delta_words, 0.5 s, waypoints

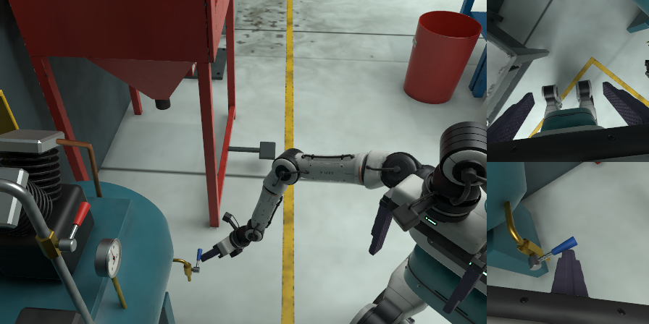R -141 1335 920, -69 72 8, 52 41 75, 0. L 269 615 393, 0 100 0, -65 0 76, 128. Camera 1596, 0 68 73, 100 0 0

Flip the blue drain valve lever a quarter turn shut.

R left 2 up 16 tipleft 1 L right 2 near 1 tipaway 0
